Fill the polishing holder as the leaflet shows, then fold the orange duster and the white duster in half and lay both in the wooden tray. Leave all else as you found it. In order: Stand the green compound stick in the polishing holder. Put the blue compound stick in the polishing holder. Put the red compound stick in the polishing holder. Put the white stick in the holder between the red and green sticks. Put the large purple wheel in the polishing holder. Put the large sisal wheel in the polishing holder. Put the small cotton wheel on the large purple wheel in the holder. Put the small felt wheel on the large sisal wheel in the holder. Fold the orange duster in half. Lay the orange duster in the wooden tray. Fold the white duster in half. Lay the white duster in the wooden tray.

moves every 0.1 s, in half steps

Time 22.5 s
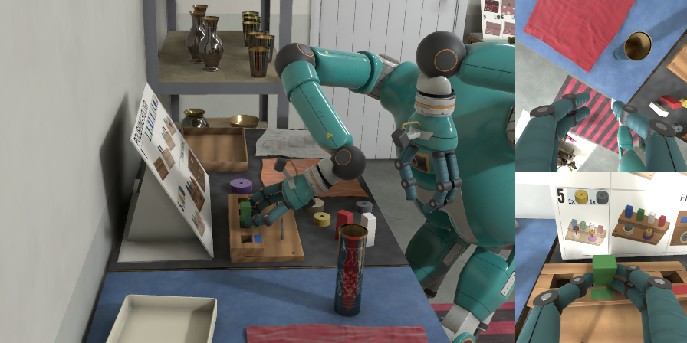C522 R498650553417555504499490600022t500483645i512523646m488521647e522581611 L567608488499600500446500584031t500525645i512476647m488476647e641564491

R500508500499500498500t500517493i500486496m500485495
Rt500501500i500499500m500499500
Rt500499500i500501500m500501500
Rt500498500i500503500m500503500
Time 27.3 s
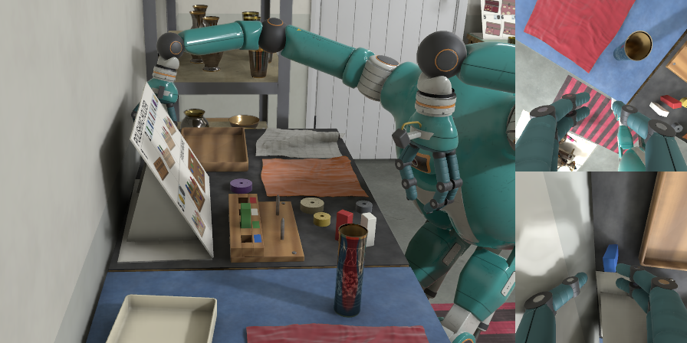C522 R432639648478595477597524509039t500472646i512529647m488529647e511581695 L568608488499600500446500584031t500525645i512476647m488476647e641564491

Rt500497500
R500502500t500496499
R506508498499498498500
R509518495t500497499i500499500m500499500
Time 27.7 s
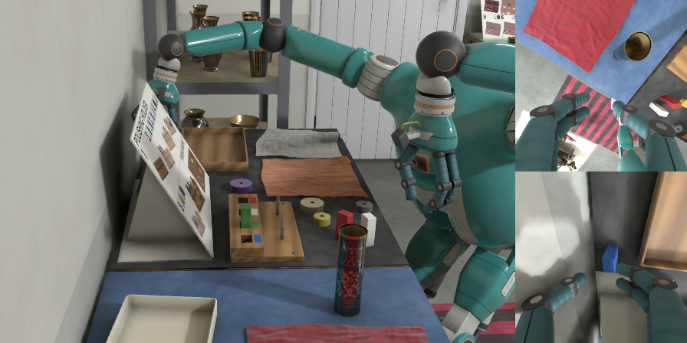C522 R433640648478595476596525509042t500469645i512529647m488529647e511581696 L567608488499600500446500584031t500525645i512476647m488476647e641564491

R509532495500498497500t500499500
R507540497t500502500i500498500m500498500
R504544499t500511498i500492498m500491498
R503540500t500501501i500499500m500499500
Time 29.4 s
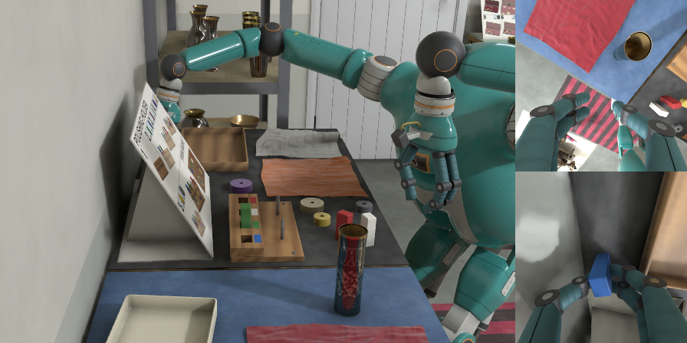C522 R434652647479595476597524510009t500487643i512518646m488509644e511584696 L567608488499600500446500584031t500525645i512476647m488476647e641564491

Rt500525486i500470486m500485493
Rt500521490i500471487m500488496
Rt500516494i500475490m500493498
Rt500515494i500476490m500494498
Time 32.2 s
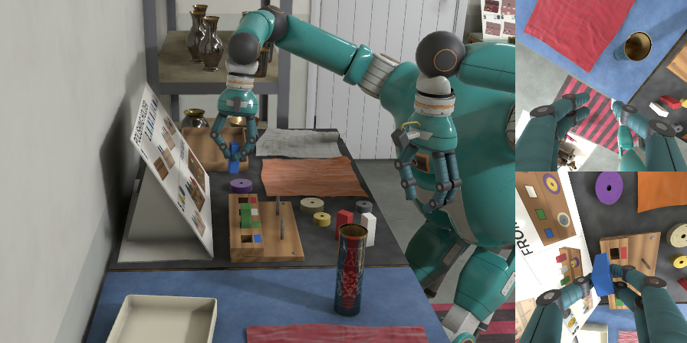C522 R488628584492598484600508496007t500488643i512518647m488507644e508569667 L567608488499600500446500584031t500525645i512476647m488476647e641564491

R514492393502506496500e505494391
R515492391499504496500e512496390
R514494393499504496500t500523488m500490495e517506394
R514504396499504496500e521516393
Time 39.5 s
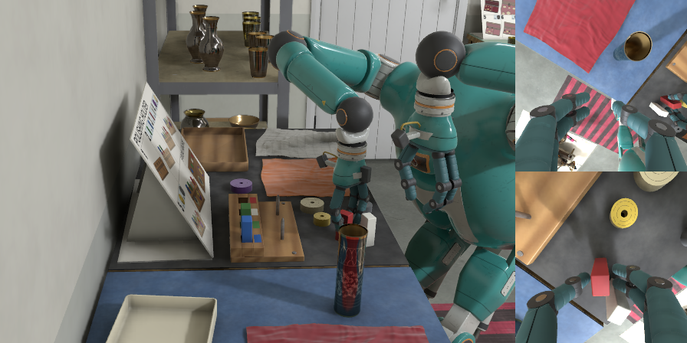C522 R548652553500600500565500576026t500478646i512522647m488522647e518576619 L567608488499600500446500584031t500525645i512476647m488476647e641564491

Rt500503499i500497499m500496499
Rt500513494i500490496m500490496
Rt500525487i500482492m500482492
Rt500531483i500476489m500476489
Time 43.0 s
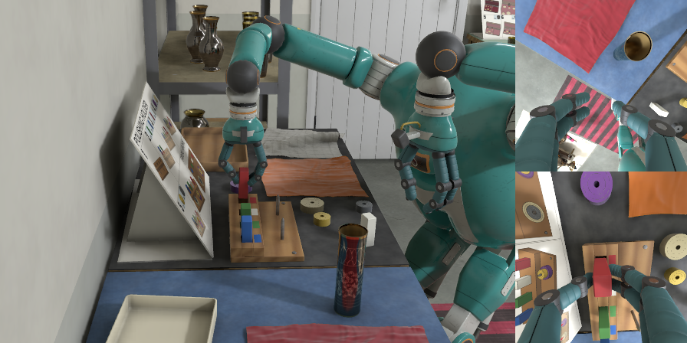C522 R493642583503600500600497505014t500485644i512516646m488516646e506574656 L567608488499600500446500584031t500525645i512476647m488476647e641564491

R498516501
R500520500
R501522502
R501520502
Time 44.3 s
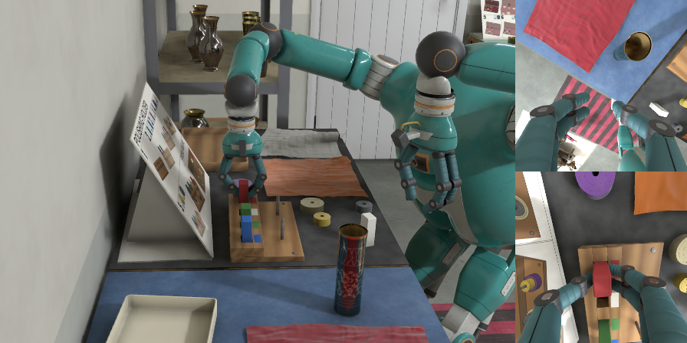C522 R493649584503600500600497505015t500484644i512516646m488516646e505578656 L567608488499600500446500584031t500525645i512476647m488476647e641564491

Rt500499500i500501500m500501500
Rt500498500i500503500m500503500
Rt500497499i500504499m500504499
Rt500494500i500506500m500506500
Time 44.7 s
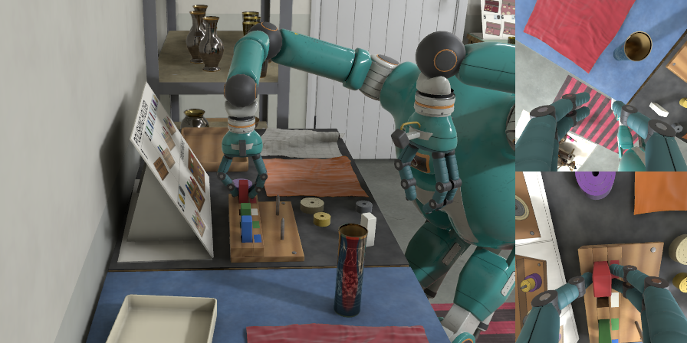C522 R493649584503600500600497505022t500481645i512520646m488520646e505578656 L567608488499600500446500584031t500525645i512476647m488476647e641564491

Rt500493500
Rt500495501
Rm500502500
Ri500501500
R500488500t500499500m500501500e504488502
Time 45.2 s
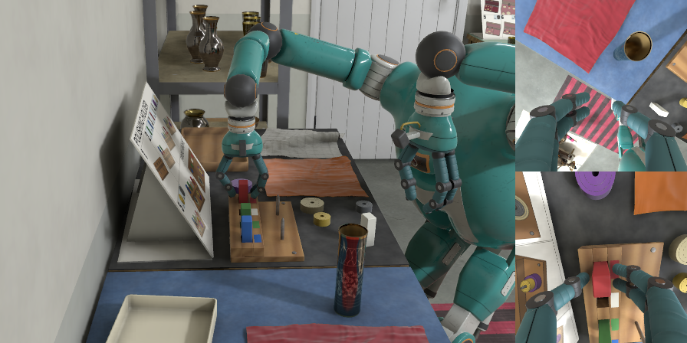C522 R493649584504600500600497505032t500475645i512524646m488524646e505578656 L567608488499600500446500584031t500525645i512476647m488476647e641564491

R502466499e507480502
R512446493500498500500i500501500m500501500e509474495
R533434484500496500500e511470488
R554440472500492500500t500499500i500501500m500501500e513468482
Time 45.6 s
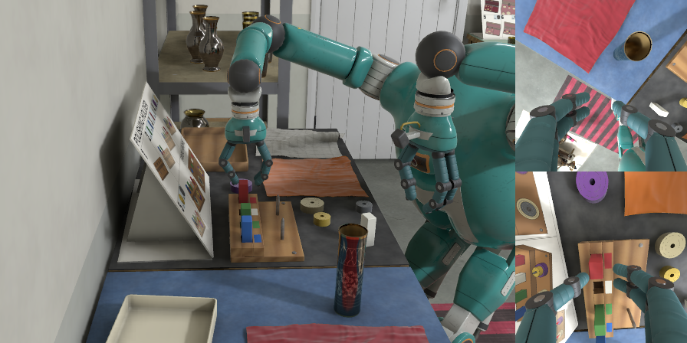C522 R497639582503600500600497507033t500474645i512525646m488525647e507572655 L567608488499600500446500584031t500525645i512476647m488476647e641564491

R574466461500490500500i500501500m500501500e513476469
R583490453501490502500t500499500i500502500m500502500e512486457
R589504451501490502500t500499500m500501500e512490452
R589506451498490501500t500498500m500502500e516488446
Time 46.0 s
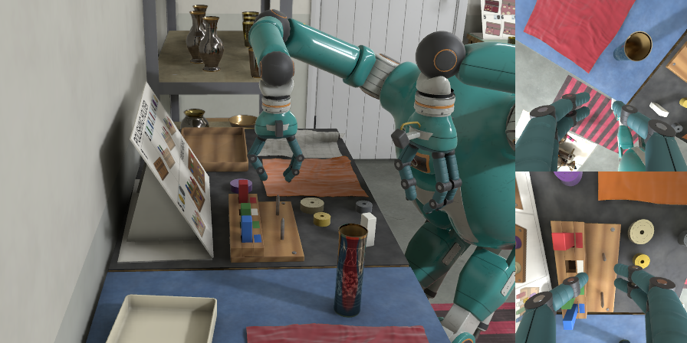C522 R514635573502600500599498514036t500473645i512526646m488526647e509568647 L567608488499600500446500584031t500525645i512476647m488476647e641564491

R590508453498490501500t500499500m500501500e519490444
R590508453500488500500t500499500i500501500m500501500e522492438
R588508452500488500500t500499500m500501500
R588508452498490501500i500502500
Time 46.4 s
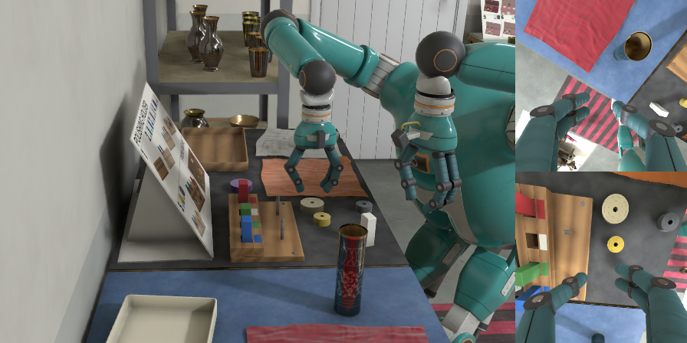C522 R533636562501600500597499522038t500472645i512527646m488527647e514566634 L567608488499600500446500584031t500525645i512476647m488476647e641564491

R588508452498490501500t500499500m500501500
R586508454500490500500t500498500m500502500e538496433
R580508456500490500500t500499500e542494438
R569506462498492501500t500499500m500501500
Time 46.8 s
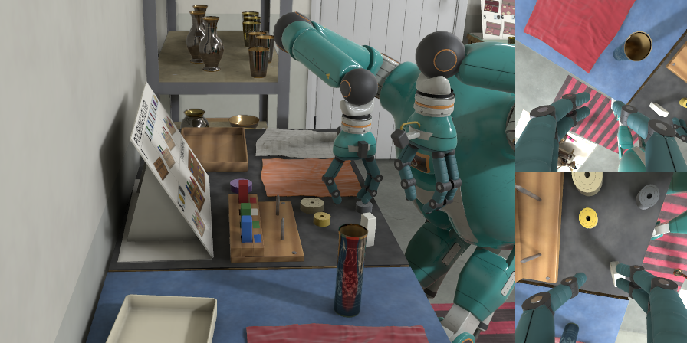C522 R552638552500600500596500530041t500470645i512529646m488529647e522566619 L567608488499600500446500584031t500525645i512476647m488476647e641564491

R551504474498494501500
R529502485500496500500
R511502494
hold
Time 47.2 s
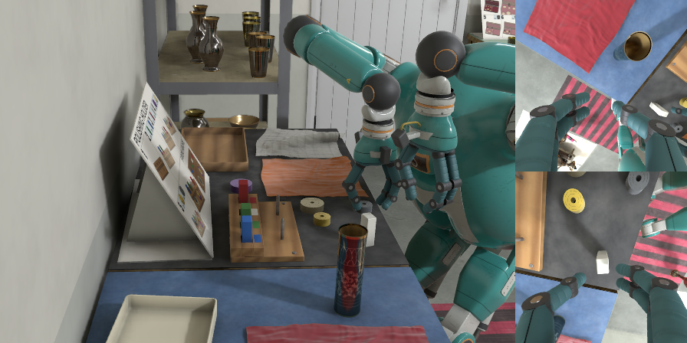C522 R559639548500600500595500533042t500470645i512529646m488529647e526566614 L567608488499600500446500584031t500525645i512476647m488476647e641565491

hold
R503516503500498500500
R507536505500496500500
R504546505t500505499i500496499m500496499
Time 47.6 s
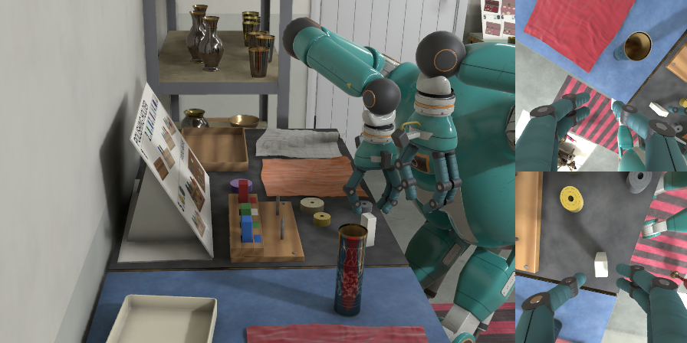C522 R560642549500600500594500534042t500470645i512529646m488529647e526568613 L567608488499600500446500584031t500525645i512476647m488476647e641565491

R500544500t500503500i500497500m500497500e498516491
R500540500t500508498i500494499m500494499e499512493
R500534500t500500501i500499501m500499501
R500520500t500507498i500495499m500494499
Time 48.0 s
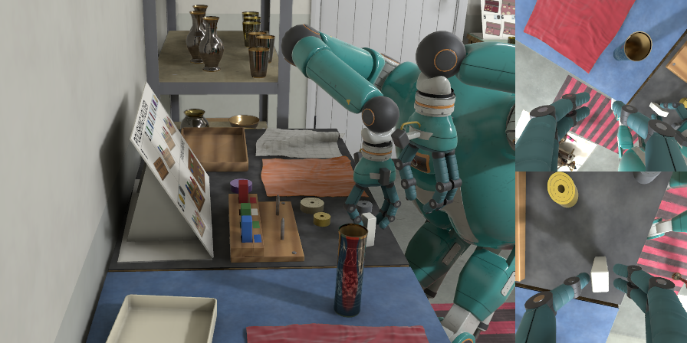C522 R560651549500600500594500534032t500475644i512524646m488525646e525572611 L567608488499600500446500584031t500525645i512476647m488476647e641564491

Rt500497501i500502500m500501500
Ri500502500
Rt500501502i500497501m500497501
Rt500511501i500489501m500489501
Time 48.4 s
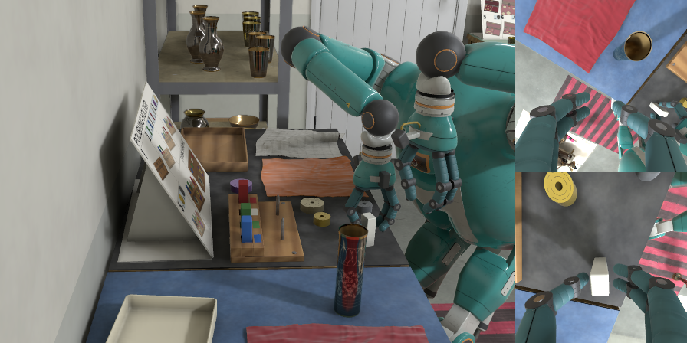C522 R560652549500600500594500534033t500474645i512525646m488524646e525572611 L567608488499600500446500584031t500525645i512476647m488476647e641564491

Rt500512500
Rt500504499i500497499m500497499
Rt500514494i500489496m500489496
Rt500526487i500481491m500480491
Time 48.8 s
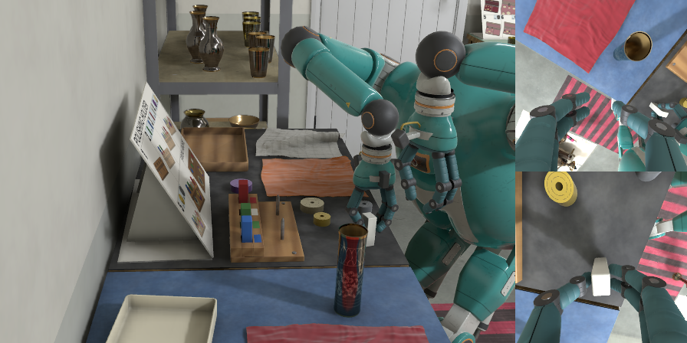C522 R560652549500600500594500534017t500482645i512517646m488517647e525572611 L567608488499600500446500584031t500525645i512476647m488476647e641564491

Rt500532482i500475489m500475488
Rm500475488
Ri500475489m500474488
hold
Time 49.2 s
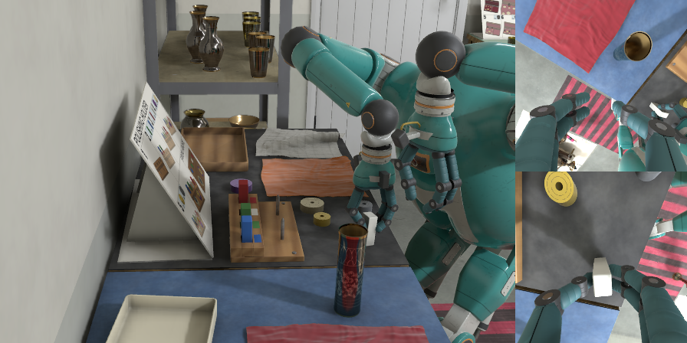C522 R560652549500600500594500534014t500485645i512516646m488516646e525572611 L567608488499600500446500584031t500525645i512476647m488476647e641564491

Ri500475488
R500498500
R494488502
R484478505500502500500
R460470511500506500500
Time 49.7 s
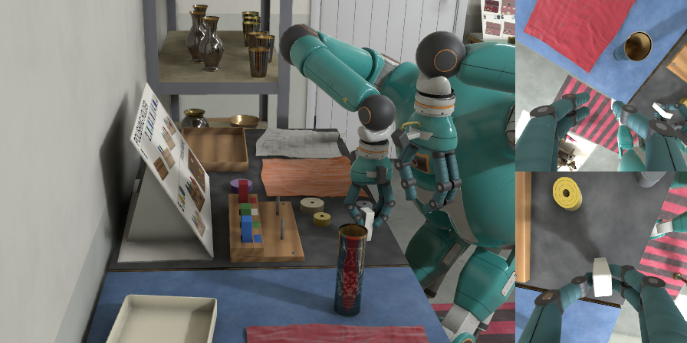C522 R558649550500600500594500533014t500485645i512516646m488516646e524571613 L567608488499600500446500584031t500525645i512476647m488476647e641564491

R435466519500508500500
R412468525500510500500e469488554
R403474527500512500500e470490555
R399478528500514500500e470496555
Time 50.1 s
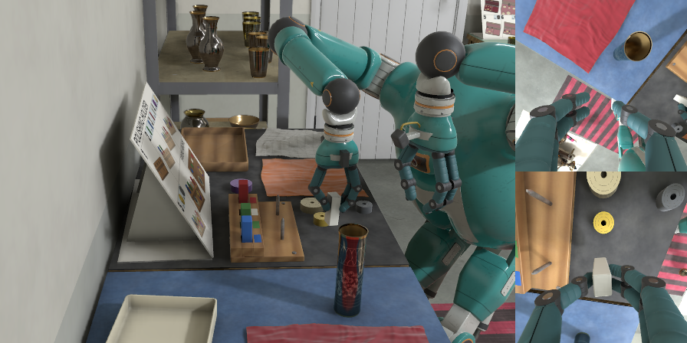C522 R538642555500600500597500525014t500485645i512516646m488516646e518569623 L567608488499600500446500584031t500525645i512476647m488476647e641564491

R397482529500514500500e471502554
R399484530500514500500e475506549
R399486530501514502500e480506542
R397486529501512502500e483506537
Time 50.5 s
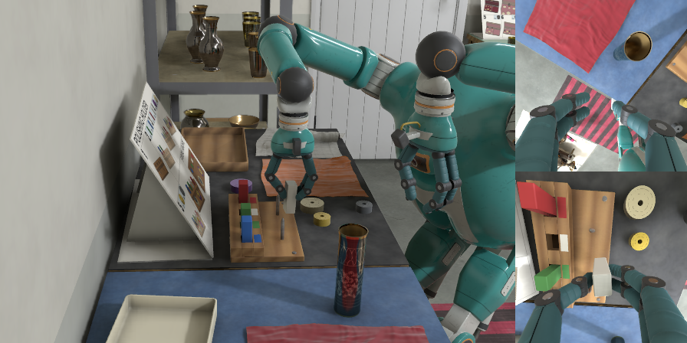C522 R516639562500600500599500515014t500485645i512516646m488516646e512570634 L567608488499600500446500584031t500525645i512476647m488476647e641564491

R400490526500512500500e484512531
R405496525500512500500e487512526
R415502525501512502500
R444510517500508503500
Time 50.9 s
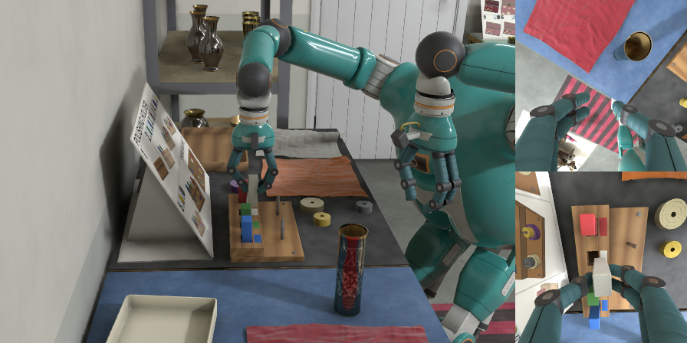C522 R497639567500600500600500506014t500485645i512516646m488516646e509573640 L567608488499600500446500584031t500525645i512476647m488476647e641565491

R469514509
R488512504500502500500
R496504501
hold
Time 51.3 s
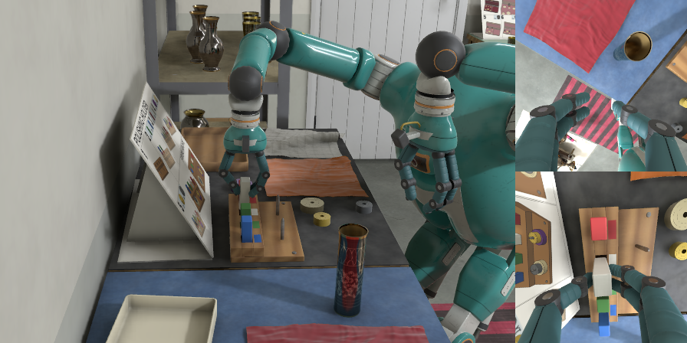C522 R494641568500600500600500505014t500485645i512516646m488516646e508574640 L567608488499600500446500584031t500525645i512476647m488476647e641564491

hold
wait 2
R500504500500502497500
R500508500501504494500
R501514502501502494500
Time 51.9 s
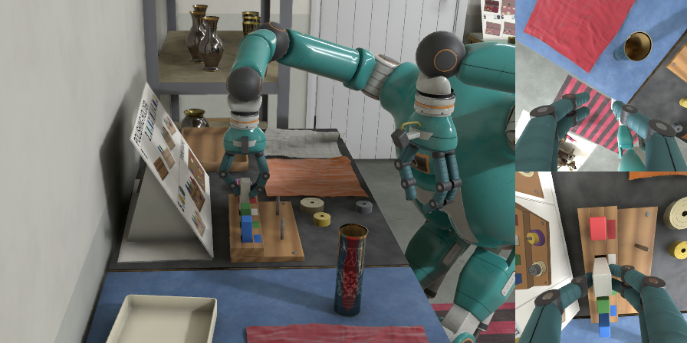C522 R494641568502600500600498504014t500485645i512516646m488516646e508575640 L567608488499600500446500584031t500525645i512476647m488476647e641564491

R501516502
R500520500
R500522500
R500522500
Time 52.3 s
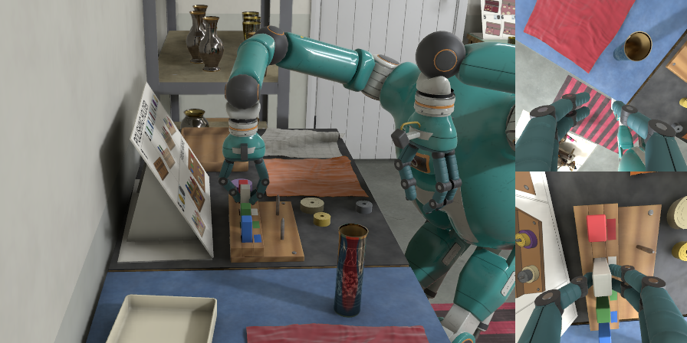C522 R495646568503600500600497504014t500485645i512516646m488516646e507578640 L567608488499600500446500584031t500525645i512476647m488476647e641564491

R500518500
R500514500
R500508500
hold
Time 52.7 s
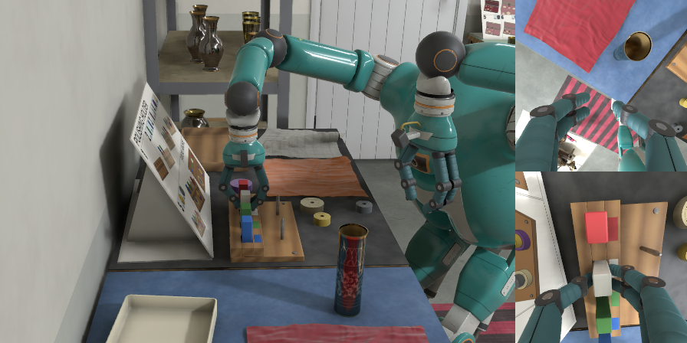C522 R494649568503600500600497504014t500485645i512516646m488516646e507579640 L567608488499600500446500584031t500525645i512476647m488476647e641564491

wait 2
Rt500516493i500487495m500486495
R500500500t500501500i500499500m500499500
Rt500499500i500501500m500501500
Rt500498500i500503500m500503500
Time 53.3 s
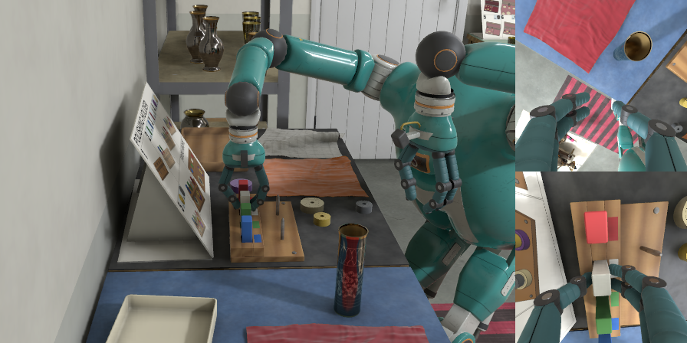C522 R494649568503600500600497504018t500482645i512518647m488518647e507579640 L567608488499600500446500584031t500525645i512476647m488476647e641564491

Rt500497500i500504500m500504500
Rt500494500i500506500m500506500
Rt500494500
Ri500503500
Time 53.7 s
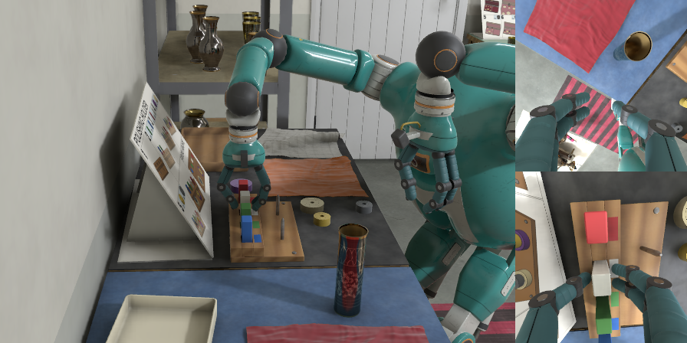C522 R494649568503600500600497504029t500476645i512523647m488523647e507579640 L567608488499600500446500584031t500525645i512476647m488476647e641564491

hold
hold
R500492500
R500480500e505484503
R499460508500504500500t500498500i500502500m500501500e506474511
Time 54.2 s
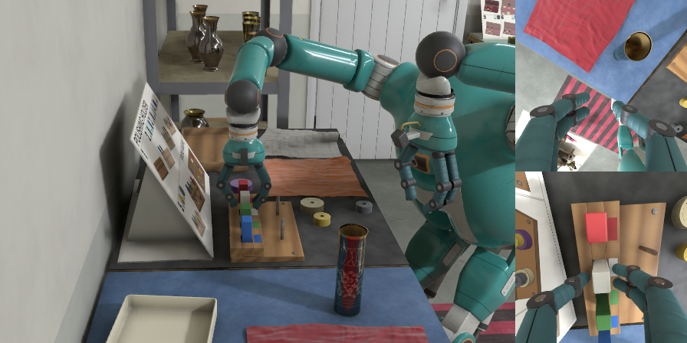C522 R494647568503600500600497504031t500475645i512524647m488524647e507578640 L567608488499600500446500584031t500525645i512476647m488476647e641564491

R499440521500512500500e506466526
R498436535500518500500t500496500i500504500m500504500
R498454548500524500500
R497476557500528500500t500495500i500505500m500506500
